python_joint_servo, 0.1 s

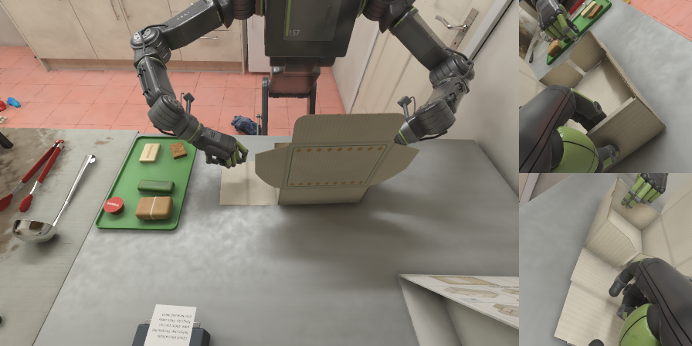R joints 60 57 -67 85 116 -67 -72, 472 -244 44, 2 12 -99, 6 99 12, 35, tips 15 13 110, 15 82 112, 6 44 74, -10 40 66, -22 39 60. L joints 54 42 -57 90 99 -69 -57, 472 120 46, 3 -13 -99, 2 99 -13, 1, tips 16 -40 124, 23 -57 124, 6 -56 123, -10 -44 55, -22 -42 50. Torso joints 379. Base. Camera 952 -154 588, -63 0 -77, -1 100 1
right.servo_j([1.053, 1.003, -1.172, 1.484, 2.024, -1.177, -1.253])
right.gripper.move(0.035)
right.move_thumb(0.015, 0.013, 0.110)
right.move_index(0.015, 0.082, 0.112)
right.move_middle(0.006, 0.044, 0.074)
right.move_ring(-0.010, 0.040, 0.066)
right.move_little(-0.022, 0.039, 0.060)
left.servo_j([0.940, 0.732, -0.987, 1.577, 1.727, -1.203, -0.998])
left.gripper.move(0.001)
left.move_thumb(0.016, -0.040, 0.124)
left.move_index(0.023, -0.057, 0.124)
left.move_middle(0.006, -0.056, 0.123)
left.move_ring(-0.010, -0.044, 0.055)
left.move_little(-0.022, -0.042, 0.050)
torso.move(0.379)
base.move(0.000, 0.000, 0.000)

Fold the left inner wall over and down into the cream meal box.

right.servo_j([1.071, 0.975, -1.189, 1.429, 2.033, -1.200, -1.288])
right.move_middle(0.007, 0.044, 0.074)
right.move_ring(-0.010, 0.040, 0.065)
right.move_little(-0.021, 0.039, 0.059)
left.servo_j([0.930, 0.722, -0.995, 1.550, 1.730, -1.207, -1.007])
left.gripper.move(0.000)
left.move_thumb(0.018, -0.063, 0.114)
left.move_index(0.022, -0.048, 0.121)
left.move_middle(0.006, -0.048, 0.120)
left.move_ring(-0.010, -0.043, 0.056)
left.move_little(-0.022, -0.041, 0.051)
